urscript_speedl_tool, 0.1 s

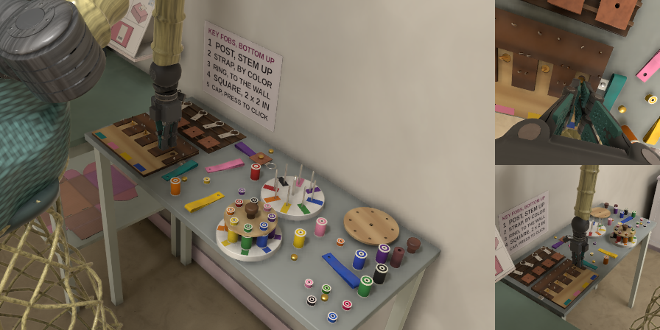R -179 846 1311, 0 100 0, 68 0 -73, 4. Base. Camera 905, 4 57 82, 100 -7 0

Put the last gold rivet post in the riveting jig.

speedl(in_tool([-0.001, 0.000, 0.006, 0.00, 0.00, 0.00]), a=5)
rq_move(255)
set_base([0.000, 0.000, 0.00])
